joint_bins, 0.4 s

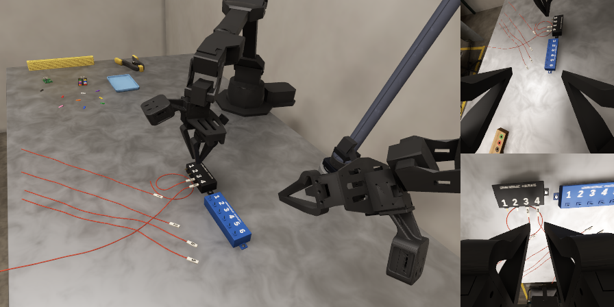R joints 55 30 70 -3 77 47, 359 -58 100, 8 1 -100, -16 99 0, 18. L joints 50 -28 134 9 26 143, 275 192 199, 42 -61 -68, -91 -27 -32, 66. Camera 510 448 490, -34 -74 -58, -93 35 10

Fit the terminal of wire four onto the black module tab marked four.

done
